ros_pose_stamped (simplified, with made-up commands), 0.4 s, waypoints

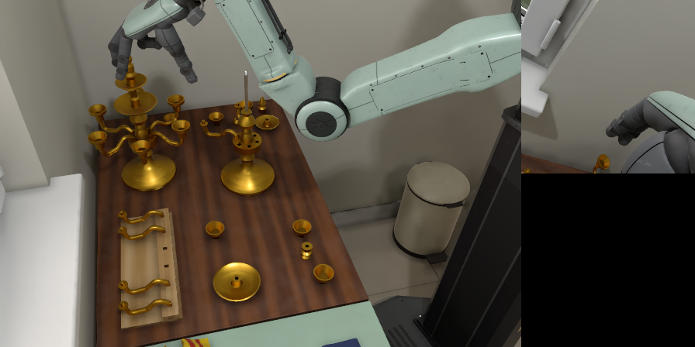R 638 -370 497, -3 -8 -100, 83 -55 2, 115, tips 20 -13 148, 31 124 150, 8 126 150, -13 48 79. Base. Camera 818 476 1009, -32 -66 -68, -90 43 0
pose: {position: {x: 0.6384, y: -0.3704, z: 0.4973}, orientation: {x: 0.880, y: 0.473, z: -0.033, w: 0.028}}
gripper: {position: 0.1152}
thumb: {thumb_x: 0.0199, thumb_y: -0.0130, thumb_z: 0.1475}
index: {index_x: 0.0307, index_y: 0.1235, index_z: 0.1498}
middle: {middle_x: 0.0081, middle_y: 0.1256, middle_z: 0.1500}
ring: {ring_x: -0.0134, ring_y: 0.0480, ring_z: 0.0792}
base: {forward: 0.0000, left: 0.0000, turn_left: 0.000}

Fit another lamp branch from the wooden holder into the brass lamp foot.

pose: {position: {x: 0.6382, y: -0.3710, z: 0.3962}, orientation: {x: 0.880, y: 0.473, z: -0.033, w: 0.027}}
gripper: {position: 0.1146}
thumb: {thumb_x: 0.0200, thumb_y: -0.0122, thumb_z: 0.1480}
index: {index_x: 0.0304, index_y: 0.1246, index_z: 0.1497}
middle: {middle_x: 0.0080, middle_y: 0.1256, middle_z: 0.1501}
ring: {ring_x: -0.0134, ring_y: 0.0479, ring_z: 0.0794}
